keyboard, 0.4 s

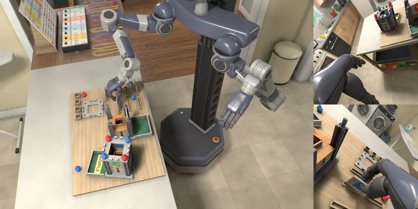R -265 1118 994, 0 100 0, -98 0 -22, 2, tips 16 37 124, 23 55 125, 7 54 126, -10 40 58, -21 40 52. L 287 940 715, 0 100 0, 74 0 67, 96, tips 15 12 123, 21 -106 124, 4 -106 125, -13 -107 122, -28 -104 102. Base. Camera 1219, -3 77 64, 100 3 0

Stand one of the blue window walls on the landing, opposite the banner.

R> a3 r84 s24 i1 l3 x2 ring 0 1 -1 little -1 1 -1
